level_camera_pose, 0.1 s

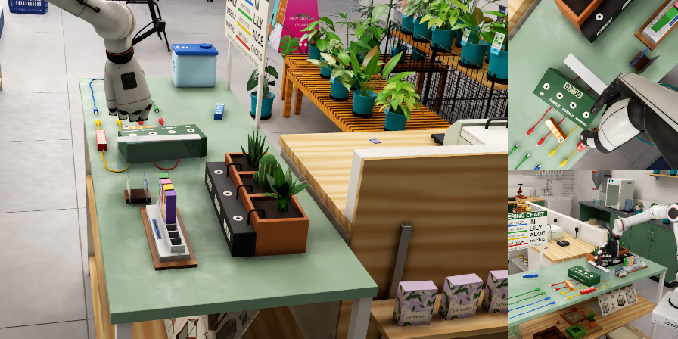R -274 607 1702, -18 58 79, 37 79 -49, 23, tips 21 35 177, 21 98 178, 9 62 105, -14 57 94, -31 56 84. Base. Camera 773, 3 41 91, 100 -7 0
R432652676482558579537579451023t500500500i500500500m500500500r500500500l500500500 B500500500

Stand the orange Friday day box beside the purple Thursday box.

R429652686476568570534573441023i499499500
